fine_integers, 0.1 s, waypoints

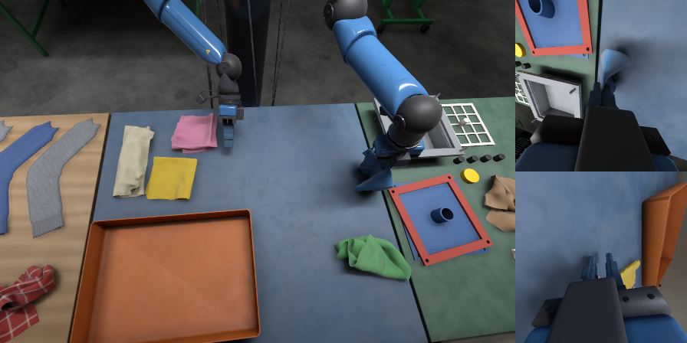R 360 -48 41, 68 0 -73, 73 -1 68, 20. L 464 403 138, 0 29 -96, -1 -96 -29, 6. Base. Camera 738 10 704, -39 5 -92, 0 100 6
36002,-4770,4083,17895,17720,7044,1990,46416,40269,13837,-28495,142,-13,625,0,0,0

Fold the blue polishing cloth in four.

35997,-4784,4081,17956,17805,6938,1990,46409,40889,13721,-28550,137,-26,646,18,4,-1
